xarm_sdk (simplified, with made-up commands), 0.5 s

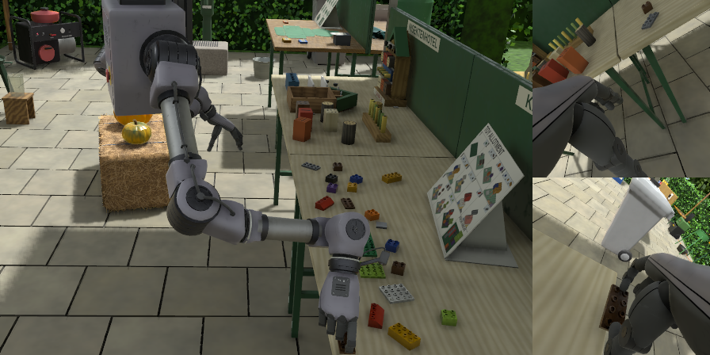R 299 -673 48, -1 -1 -100, -45 -89 2, 30, tips 15 16 110, 24 77 110, 5 44 63, -12 42 57, -28 40 51. L 344 484 25, 0 0 -100, -100 0 0, 96, tips 15 12 123, 26 -105 124, 5 -106 125, -16 -106 122, -40 -102 103. Base. Camera -171 -1513 819, 30 87 -40, 95 -31 4
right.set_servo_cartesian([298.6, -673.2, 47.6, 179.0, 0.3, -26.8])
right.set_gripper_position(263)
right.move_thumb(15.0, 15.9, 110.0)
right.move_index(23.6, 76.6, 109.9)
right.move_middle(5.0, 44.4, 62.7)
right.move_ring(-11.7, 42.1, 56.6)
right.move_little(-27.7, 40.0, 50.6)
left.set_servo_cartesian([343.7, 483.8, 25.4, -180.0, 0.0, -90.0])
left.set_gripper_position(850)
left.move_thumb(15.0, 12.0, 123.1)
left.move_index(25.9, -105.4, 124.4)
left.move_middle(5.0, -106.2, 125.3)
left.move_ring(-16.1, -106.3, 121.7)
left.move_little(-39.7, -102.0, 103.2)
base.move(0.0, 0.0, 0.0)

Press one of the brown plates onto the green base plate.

right.set_servo_cartesian([298.7, -672.9, 48.0, 179.1, 0.7, -26.7])
right.set_gripper_position(128)
right.move_thumb(16.8, 24.8, 108.0)
right.move_index(22.6, 68.7, 107.2)
right.move_middle(5.0, 44.4, 62.6)
right.move_ring(-11.5, 41.3, 57.1)
right.move_little(-27.4, 39.6, 51.4)
left.set_servo_cartesian([343.7, 483.9, 25.3, -180.0, 0.0, -90.0])
base.move(5.9, 11.0, 0.0)
